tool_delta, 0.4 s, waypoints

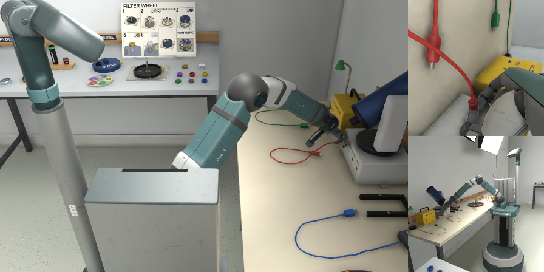R 477 799 1075, 72 67 -16, 4 19 98, 1, tips 22 38 105, 18 62 109, 6 45 63. Base. Camera 843, -2 57 82, 100 3 0

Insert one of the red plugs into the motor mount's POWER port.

R501499500501500501503t500497501i499503500m500500500 B500500498
